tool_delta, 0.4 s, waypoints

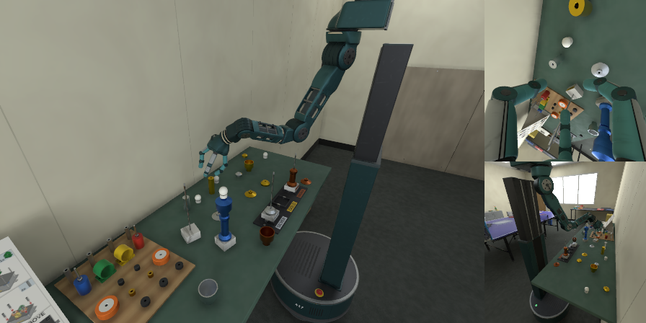R -141 492 844, -42 89 -18, 76 23 -61, 67, tips 0 -42 153, 36 21 152, -36 21 152. Base. Camera 697, 0 47 88, 100 -1 0

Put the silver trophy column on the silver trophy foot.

R429421498508503518501t500500500i500500500m500500500
